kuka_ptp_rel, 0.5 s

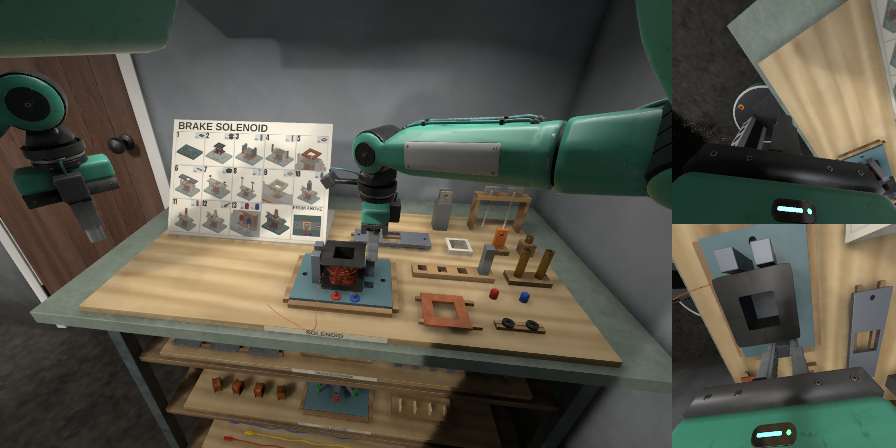R joints 18 46 -51 105 43 -80 -36, 436 -282 90, 0 0 -100, 99 -16 0, 17. L joints 13 39 -46 123 37 -99 95, 377 194 177, 1 0 -100, 64 -77 1, 0. Torso joints 945. Base. Camera -66 -195 448, 86 -2 -50, -3 -100 0

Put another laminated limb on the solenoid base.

R: PTP_REL {A1 -0.12, A2 -0.07, A3 -0.07, A4 -0.24, A5 -0.27, A6 0.39, A7 -0.05}
R: GRIP(32.3)
